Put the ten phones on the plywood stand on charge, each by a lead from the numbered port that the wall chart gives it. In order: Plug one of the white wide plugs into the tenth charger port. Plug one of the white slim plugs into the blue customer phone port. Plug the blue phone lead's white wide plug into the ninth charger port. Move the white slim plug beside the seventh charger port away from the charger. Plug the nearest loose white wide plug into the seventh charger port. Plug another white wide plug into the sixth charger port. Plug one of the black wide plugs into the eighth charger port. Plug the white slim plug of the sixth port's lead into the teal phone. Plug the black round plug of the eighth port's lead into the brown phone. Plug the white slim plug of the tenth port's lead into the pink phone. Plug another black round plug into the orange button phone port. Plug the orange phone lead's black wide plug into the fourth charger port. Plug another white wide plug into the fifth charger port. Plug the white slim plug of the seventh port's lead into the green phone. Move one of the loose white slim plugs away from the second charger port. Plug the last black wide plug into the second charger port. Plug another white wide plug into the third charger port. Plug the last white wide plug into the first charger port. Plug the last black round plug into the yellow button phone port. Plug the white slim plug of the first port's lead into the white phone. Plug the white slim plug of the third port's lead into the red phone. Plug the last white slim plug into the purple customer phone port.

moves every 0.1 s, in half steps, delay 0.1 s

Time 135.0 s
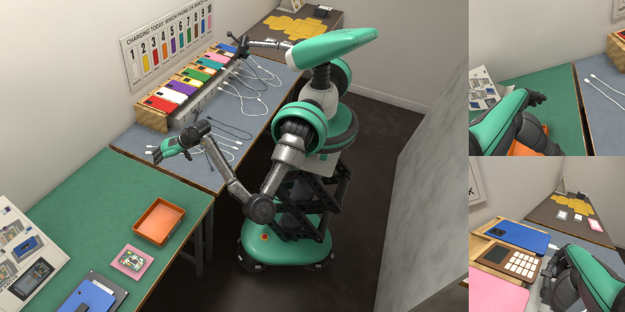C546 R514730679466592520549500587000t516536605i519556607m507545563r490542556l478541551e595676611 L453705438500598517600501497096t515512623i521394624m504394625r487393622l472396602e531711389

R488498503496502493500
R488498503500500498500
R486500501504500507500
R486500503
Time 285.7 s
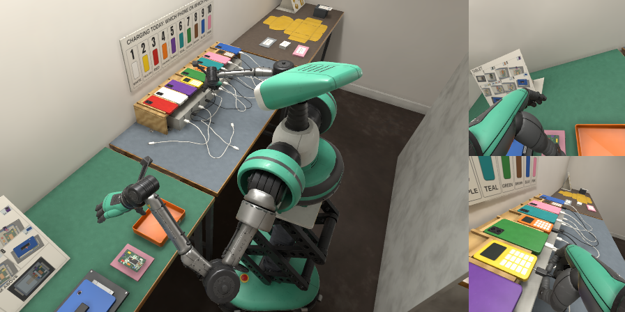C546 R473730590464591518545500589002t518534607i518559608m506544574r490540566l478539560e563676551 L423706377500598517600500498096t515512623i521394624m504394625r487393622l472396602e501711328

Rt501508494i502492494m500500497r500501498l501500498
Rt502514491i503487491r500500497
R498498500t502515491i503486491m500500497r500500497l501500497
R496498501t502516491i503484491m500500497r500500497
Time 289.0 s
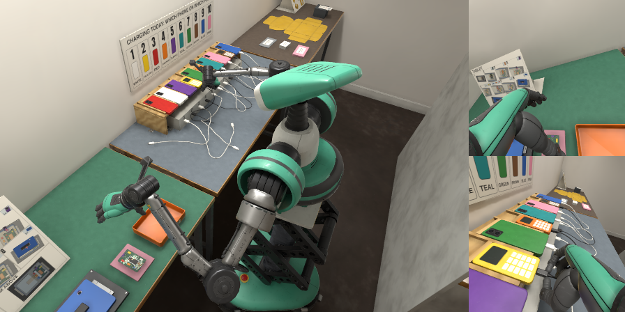C546 R471730591466592520550500586002t516534606i519557607m507545563r490543556l478542551e559676550 L423706377500598517600500498096t515512623i521394624m504394625r487393622l472396602e501711328

R507482496t501493501i499509500m500499506r500497503l500500503
R517468496500502500500t502497500i499506500r500498506l500499504
R529454493m500500506
R545436491500506500500m500500506r500500503l501498505
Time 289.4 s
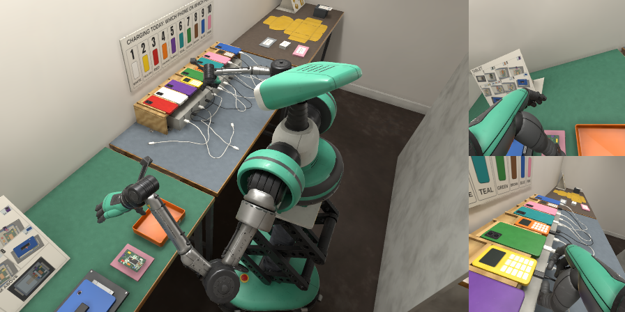C546 R472727591466592520551500586012t516527607i518565607m507544567r490540558l478541553e561674550 L423706377500598517600500498096t515512623i521394624m504394625r487393622l472396602e501711328

R560426491500510498500r500500502l501498503e548470511
R574430492498514499500r500500502l501499503
R585448493498520499500r500500502
R596486497500530498500r500500502
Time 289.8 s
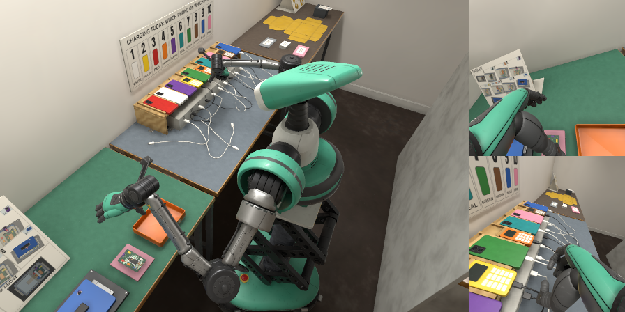C546 R486712589468592522557500582012t517528606i518566607m507544574r490540563l478539558e572669553 L423705377500598517600501498096t515512623i521394624m504394625r487393622l472396602e501711328

R607522500500540498500r500500502l500500501
R616544502498546499500
R612552503498546499500
R590552513498544499500
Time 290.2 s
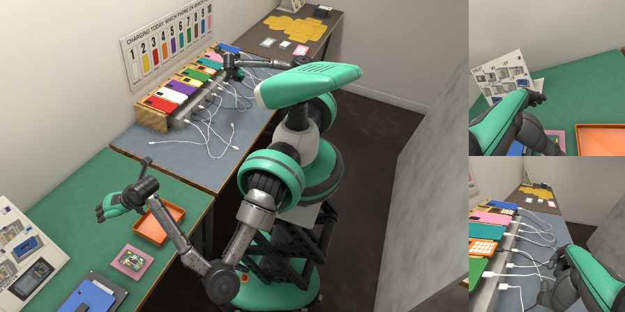C546 R508713589475592529576500565012t517528606i518566607m507544574r490540566l478539560e585671553 L423706377500598517600500497096t515512623i521394624m504394625r487393622l472396602e501711328

R559546522498538499500
R521534528498526499500
R494522526500514498500e474498502
R490510517
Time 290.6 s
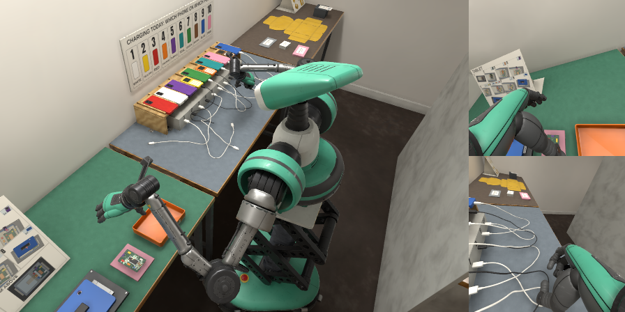C546 R522723593484593534591500542012t517528606i518566607m507544574r490540566l478539560e589673553 L423705377500598517600501498096t515512623i521394624m504394625r487393622l472396602e501711328

R495500505500502500500
hold
hold
B500501500
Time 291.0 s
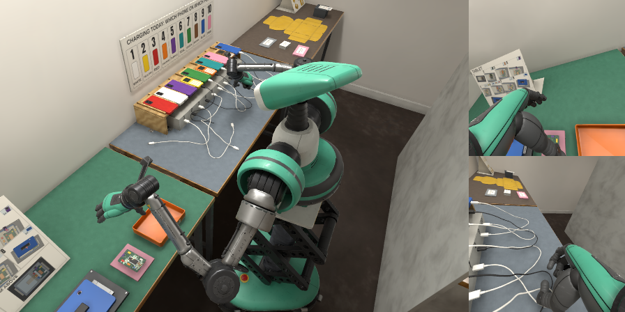C546 R520724595485593534592500539012t517528606i518566607m507544574r490540566l478539560e586672553 L423705377500598517600501497096t515512623i521394624m504394625r487393622l472396602e501711328

B500507500
B500518500
B500530500
B501541500
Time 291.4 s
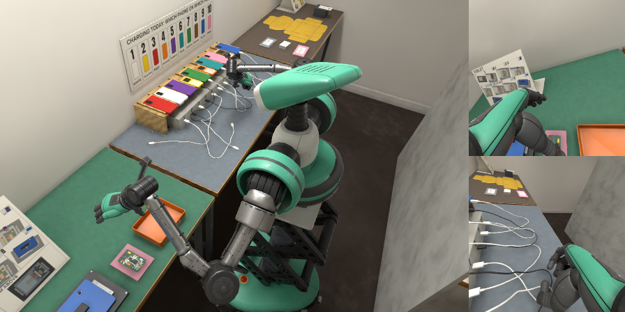C546 R519725593485593534592501539012t517528606i518566607m507544574r490540566l478539560e585672550 L422705375500599517600501497096t515512623i521394624m504394625r488393622l472396602e499711325

B501548500
B500553500
B500554500
B501552499
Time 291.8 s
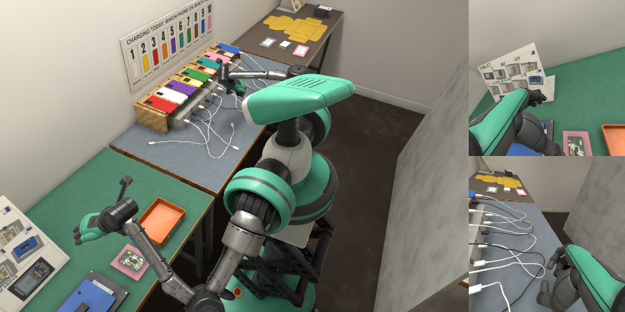C546 R510724574485593534592500540012t517528606i518566607m507544574r490540566l478539560e575672532 L412706356500599517600500498096t515512623i521394624m504394625r487393622l472396602e490711307

B501546500
B500538500
B500527500
B500514500
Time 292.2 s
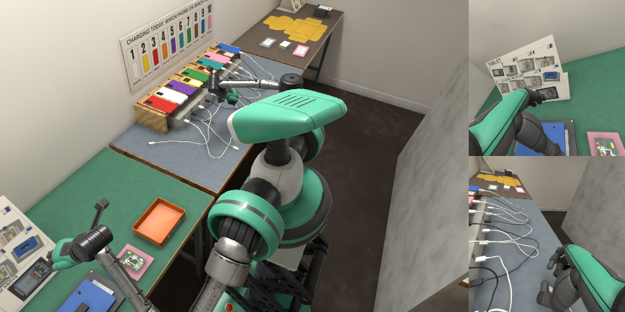C546 R501724557485593535592500540012t517528606i518566607m507544574r490540566l478539560e566672515 L403706340500598518600500498096t515512623i521394624m504394625r487393622l472396602e481711290

hold
hold
hold
hold
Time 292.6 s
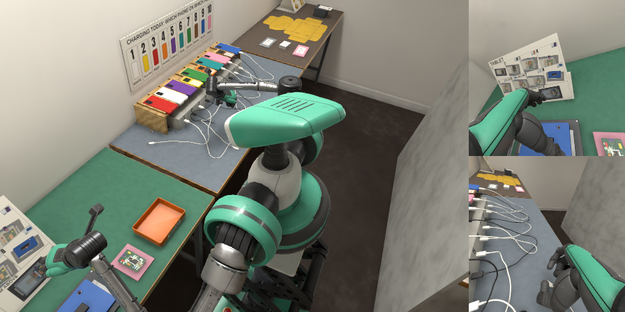C546 R499724554485593534592500539012t517528606i518566607m507544574r490540566l478539560e565672512 L402705336500598517600501497096t515512623i521394624m504394625r487393622l472396602e479711287

hold
hold
hold
R502502501
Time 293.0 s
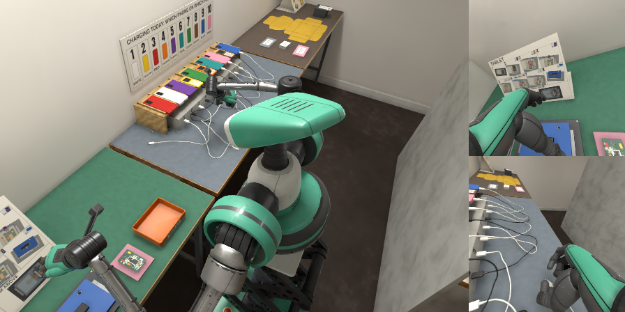C546 R499724553485593534592500539012t517528606i518566607m507544574r490540566l478539560e565672512 L401706335500598517600500497096t515512623i521394624m504394625r487393622l472396602e479711287

R507510496
R514524490
R521552486
R527580485
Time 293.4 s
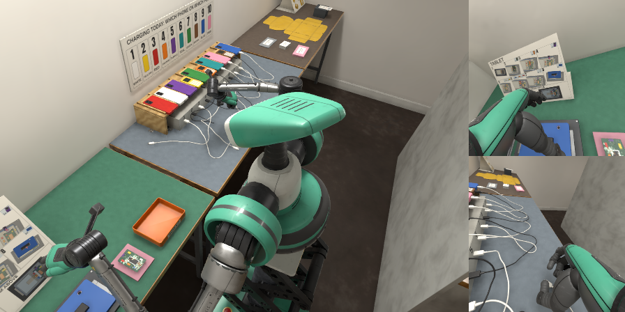C546 R501727552485593534592500539012t517528606i518566607m507544574r490540566l478539560e566673512 L401706336500598517600500497096t515512623i521394624m504394625r487393622l472396602e480711287

R525594485
R520590489
R513566493
R507538496
